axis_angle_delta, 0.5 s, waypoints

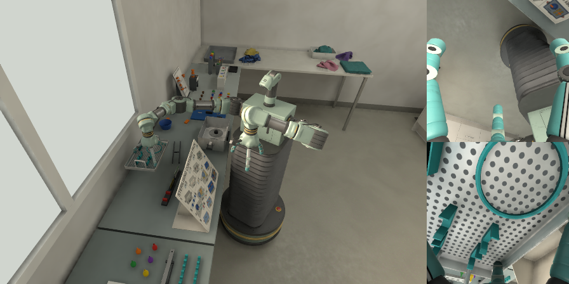R 585 -451 167, 0 1 -100, -47 88 1, 142, tips 0 -102 130, 95 54 130, -94 54 132. L 443 90 343, 0 0 -100, 0 -100 0, 142, tips 0 82 147, 71 -41 147, -71 -41 147. Base. Camera 1268 464 1143, -64 -45 -63, -58 81 2

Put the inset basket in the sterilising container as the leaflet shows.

right position: 0.0 0.0 0.2; rotation: -0.84 -0.54 0.01 0.3; thumb: 0.0 -3.1 -3.2; index: 0.5 1.4 -1.9; middle: -0.6 1.6 -2.0
left position: 0.0 0.0 0.0
base: -0.9 -0.5 -0.3
